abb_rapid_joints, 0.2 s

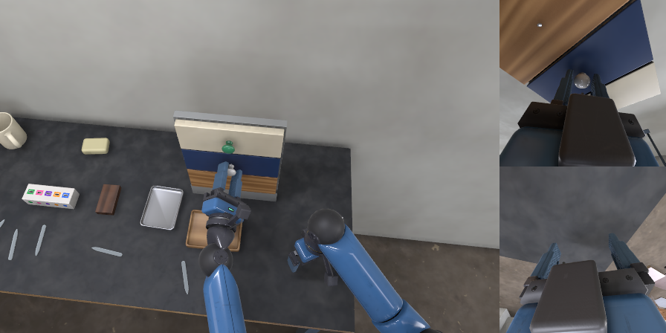R joints -17 7 107 0 -114 17, 449 -101 72, 0 0 -100, 0 -100 0, 94. L joints -12 11 86 69 -20 66, 692 18 211, 87 -50 0, 34 60 72, 37. Torso joints 671. Camera 257 155 1039, 45 -20 -87, -40 -92 0
T_ROB_R: MoveAbsJ [-17.2,7.1,106.9,0.0,-114.0,17.2], vmax, fine, tool0;
T_ROB_R: g_MoveTo 94.0;
T_ROB_L: MoveAbsJ [-11.7,11.4,86.1,68.9,-19.7,66.1], vmax, fine, tool0;
T_ROB_L: g_MoveTo 36.8;
Set_torso [670.9];

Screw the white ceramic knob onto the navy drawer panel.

T_ROB_L: MoveAbsJ [-11.7,11.4,86.0,69.0,-19.6,92.6], vmax, fine, tool0;
